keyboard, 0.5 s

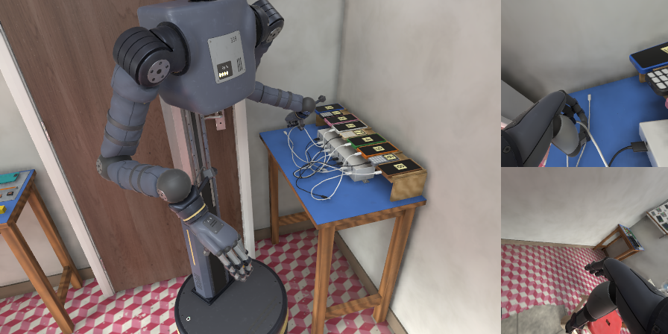R -89 611 548, 0 100 0, 88 0 -48, 96, tips 15 -12 123, 21 106 124, 4 106 125, -13 107 122, -28 104 102. L 195 747 1482, 14 97 20, 55 9 -83, 0, tips 16 -40 106, 19 -50 108, 6 -45 63, -10 -43 56, -22 -42 51. Base. Camera 830, -3 54 84, 100 5 0

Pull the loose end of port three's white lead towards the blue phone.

L> a1 r4 w7 q2 l1
